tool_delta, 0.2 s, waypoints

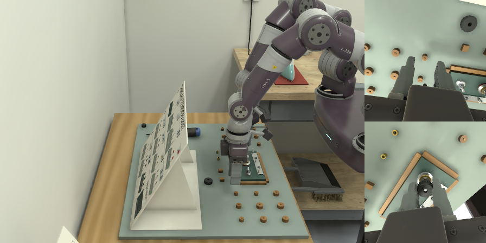R 209 709 1272, 0 100 1, 69 -1 72, 25. L 155 702 1063, -1 100 0, -1 0 100, 34. Base. Camera 781, 0 44 90, 100 0 0

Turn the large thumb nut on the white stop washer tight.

R500500500501500557490 L500500500 B500500500
